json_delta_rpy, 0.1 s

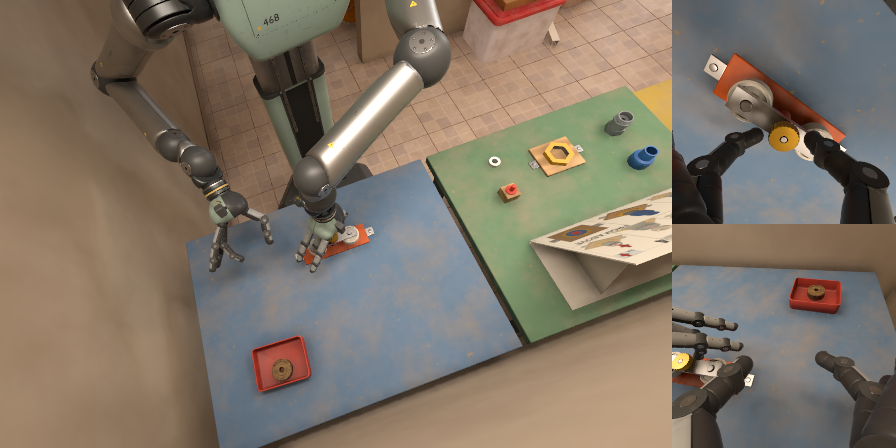R 424 -323 147, 82 6 -57, 8 -100 0, 62, tips 0 -41 145, 23 102 129, 0 39 146, -23 99 132. L 460 -135 70, 0 0 -100, -41 91 0, 40, tips 0 29 145, 23 -102 129, 0 -28 146, -23 -103 129. Base. Camera 799 -196 903, -40 9 -91, 45 88 -11

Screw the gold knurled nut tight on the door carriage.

{"right": {"grip": 0.50}, "left": {"position": {"x": 0.5, "y": -0.3, "z": 0.6}, "rotation": {"roll": -0.4, "pitch": 0.1, "yaw": 11.8}}}
